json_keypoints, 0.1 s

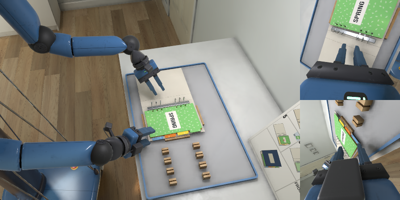R 554 0 65, 61 59 -53, -32 -43 -85, 45. L 586 228 67, 50 -31 -81, -84 -39 -37, 26. Camera 602 -488 888, -5 63 -78, 100 4 -3
{"right": {"points": [480.6, -71.1, 128.9, 564.2, 13.6, 92.9, 543.2, -14.2, 37.7]}, "left": {"points": [526.3, 265.5, 164.2, 566.5, 218.9, 58.5, 605.7, 236.8, 75.7]}}

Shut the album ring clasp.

{"right": {"points": [478.4, -86.6, 146.0, 555.5, 0.1, 101.4, 540.7, -37.7, 50.2]}, "left": {"points": [537.7, 257.0, 149.6, 577.0, 210.1, 43.8, 616.4, 227.8, 60.8]}}
